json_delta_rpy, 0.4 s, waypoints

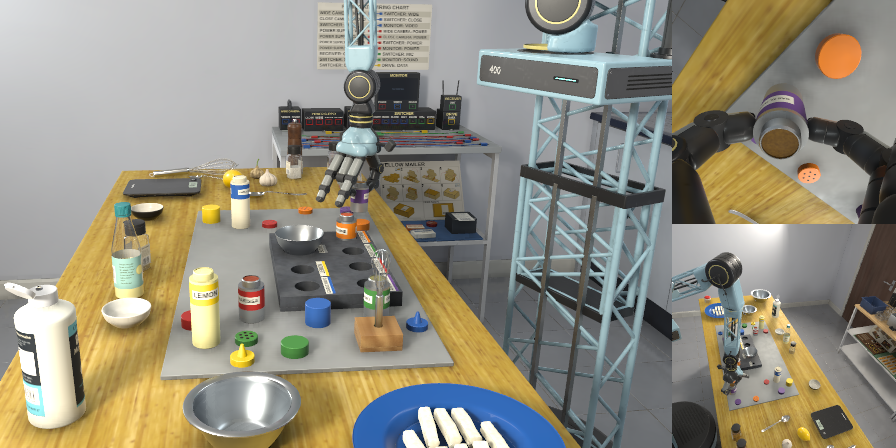R 337 -353 980, 0 0 -100, 93 36 0, 40, tips 0 -35 159, 30 116 164, 0 28 159, -30 117 163. Base. Camera 1219 1116 1455, -46 -83 -31, -88 48 2

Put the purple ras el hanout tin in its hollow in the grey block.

{"arm": {"position": {"x": 42.1, "y": 81.9, "z": 59.6}, "rotation": {"roll": 0.3, "pitch": 0.1, "yaw": 18.3}, "grip": 0.16, "thumb": {"thumb_x": 0.0, "thumb_y": 10.8, "thumb_z": -5.0}, "index": {"index_x": 0.0, "index_y": -13.7, "index_z": 8.8}, "middle": {"middle_x": 0.0, "middle_y": -16.0, "middle_z": -6.0}, "ring": {"ring_x": 0.0, "ring_y": -12.8, "ring_z": 8.6}}, "base": {"forward": 0.1, "left": 0.0, "turn_left": 0.0}}
